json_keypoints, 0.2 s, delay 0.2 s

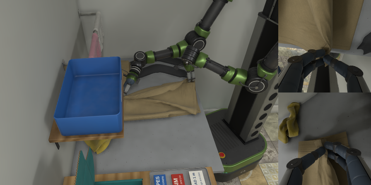R 735 -187 60, 61 19 -77, -31 -84 -45, 0, tips 0 -6 143, 12 7 145, -12 10 145. L 334 -114 99, -18 6 -98, -31 -95 0, 0, tips 0 5 141, 12 -7 144, -12 -7 145. Base. Camera 1004 762 1001, -27 -68 -68, -92 39 -3
{"right": {"points": [662.0, -209.6, 152.4, 738.1, -178.3, 64.4, 731.9, -195.1, 55.4], "thumb": [0.0, -6.3, 142.7], "index": [11.5, 7.3, 145.0], "middle": [-11.5, 9.9, 145.4]}, "left": {"points": [355.0, -121.3, 216.7, 330.6, -123.4, 98.8, 336.9, -104.4, 98.9], "thumb": [0.0, 5.4, 141.4], "index": [11.5, -7.0, 144.1], "middle": [-11.5, -6.9, 144.5]}, "base": [0.0, 0.0, 0.000]}

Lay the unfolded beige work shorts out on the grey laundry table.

{"right": {"points": [658.7, -227.7, 130.3, 734.9, -187.7, 46.0, 729.0, -203.7, 35.5], "thumb": [0.0, -1.3, 140.5], "index": [11.5, 3.6, 143.6], "middle": [-11.5, 3.9, 143.1]}, "left": {"points": [347.6, -152.2, 174.3, 319.0, -152.7, 57.4, 325.7, -133.8, 57.4], "thumb": [0.0, -8.6, 133.3], "index": [11.5, 6.0, 138.1], "middle": [-11.5, 5.6, 138.7]}}
